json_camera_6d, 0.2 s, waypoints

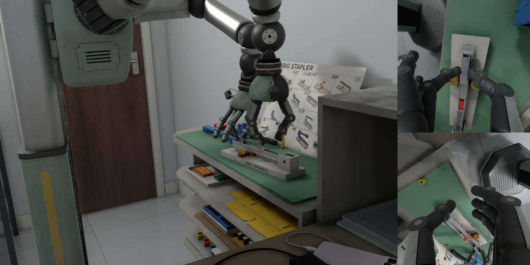R 172 6 966, 6 97 25, -100 6 -2, 26, tips 0 -23 145, 23 21 147, 0 21 147, -23 21 147. L 132 10 1278, -13 96 24, 83 -2 55, 8, tips 0 15 144, 23 -78 145, 0 -11 146, -23 -79 144. Base. Camera 1203, -6 -97 -25
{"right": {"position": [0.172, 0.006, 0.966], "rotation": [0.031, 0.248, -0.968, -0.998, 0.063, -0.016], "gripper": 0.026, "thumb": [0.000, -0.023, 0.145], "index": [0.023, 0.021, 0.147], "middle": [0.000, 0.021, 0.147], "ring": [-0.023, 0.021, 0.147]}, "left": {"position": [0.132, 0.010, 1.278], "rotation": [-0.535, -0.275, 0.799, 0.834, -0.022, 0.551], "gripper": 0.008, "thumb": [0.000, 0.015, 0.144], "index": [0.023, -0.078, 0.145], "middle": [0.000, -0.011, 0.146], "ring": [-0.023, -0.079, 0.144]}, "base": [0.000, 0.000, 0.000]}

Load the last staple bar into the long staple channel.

{"right": {"position": [0.172, 0.006, 0.966], "rotation": [0.031, 0.247, -0.968, -0.998, 0.063, -0.016], "gripper": 0.025, "thumb": [0.000, -0.023, 0.145], "index": [0.023, 0.020, 0.147], "middle": [0.000, 0.021, 0.147], "ring": [-0.023, 0.020, 0.147]}, "left": {"position": [0.133, 0.009, 1.279], "rotation": [-0.534, -0.275, 0.799, 0.835, -0.022, 0.550], "gripper": 0.000, "thumb": [0.000, 0.006, 0.141], "index": [0.023, -0.078, 0.145], "middle": [0.000, 0.002, 0.140], "ring": [-0.023, -0.079, 0.144]}, "base": [0.000, 0.000, 0.000]}
